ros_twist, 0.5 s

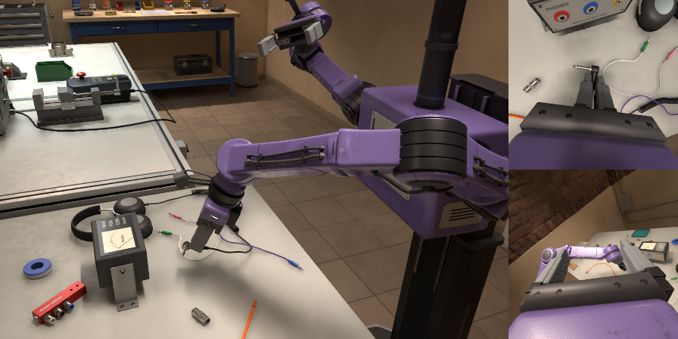R 378 -62 447, 61 79 -7, 74 -60 -32, 94. L 592 62 74, 39 -17 -91, -37 -93 2, 10. Base. Camera 692 800 610, -25 -86 -45, -96 27 2

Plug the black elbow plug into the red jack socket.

right_twist: {linear: {x: 0.000, y: 0.000, z: 0.000}, angular: {x: 0.00, y: 0.00, z: 0.00}}
right_gripper: {position: 0.094}
left_twist: {linear: {x: 0.030, y: 0.030, z: 0.007}, angular: {x: -0.03, y: -0.02, z: -0.69}}
left_gripper: {position: 0.000}
cmd_vel: {linear: {x: 0.000, y: 0.000}, angular: {z: 0.000}}
